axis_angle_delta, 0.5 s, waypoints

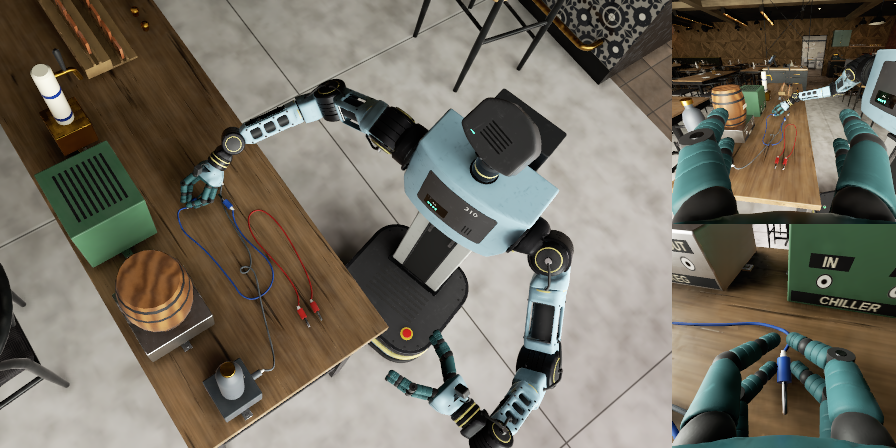R 439 -610 36, 82 -2 -58, -2 -100 0, 5, tips 19 -11 131, 19 10 131, -19 15 132, -19 -15 132. L 472 140 406, -15 -99 -7, -99 15 -2, 112, tips 19 66 131, 19 -66 131, -19 -66 131, -19 66 131. Base. Camera 869 61 1683, -37 -17 -91, -64 76 12

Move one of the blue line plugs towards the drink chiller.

right position: -1.0 -3.1 0.6; rotation: 0.01 -0.01 -1.00 22.0; gripper: 0.5; thumb: 0.0 0.0 0.0; index: 0.0 0.0 0.0; middle: 0.0 -0.9 -0.3; ring: 0.0 1.0 -0.2
left position: 0.0 0.0 0.0; rotation: -0.97 -0.22 0.09 0.1
base: 0.0 0.0 0.0
